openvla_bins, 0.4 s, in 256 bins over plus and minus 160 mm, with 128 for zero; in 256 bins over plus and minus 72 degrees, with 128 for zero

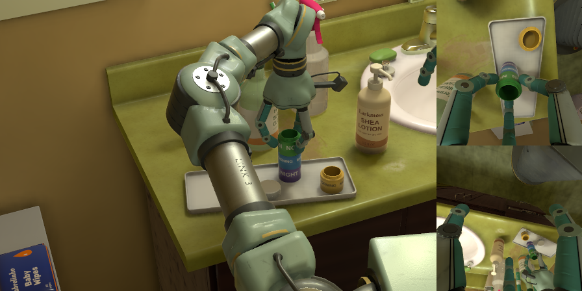R 383 -74 1137, 6 83 56, -100 8 -1, 142, tips 0 -82 147, 71 41 147, -71 41 147. L 134 -11 1366, 6 83 56, 51 46 -73, 41, tips 0 27 146, 25 -14 146, -24 -15 146. Base. Camera 853, -6 -83 -56

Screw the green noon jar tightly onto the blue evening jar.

128 128 128 128 128 128 255 128 128 128 128 128 128 128 128 128 127 126 128 126 105 112 112 128 138 128 134 124 128 121 124 128 128 128 128
